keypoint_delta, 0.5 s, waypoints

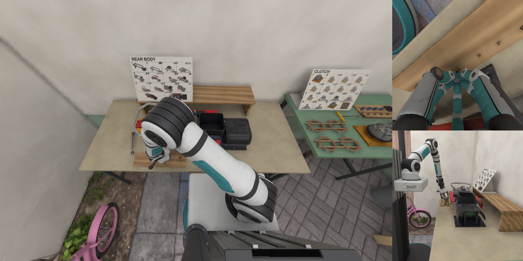R -210 862 352, 1 94 34, 1 -34 94, 10, tips 0 -14 144, 12 -5 146, 7 10 146, -8 10 146, -13 -5 146. Base. Head 0 57. Camera 906, 0 84 54, 100 0 0

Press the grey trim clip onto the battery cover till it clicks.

R500490499501496510501503491t500504498i488505493m493491494r507491494l511504494 B500500500
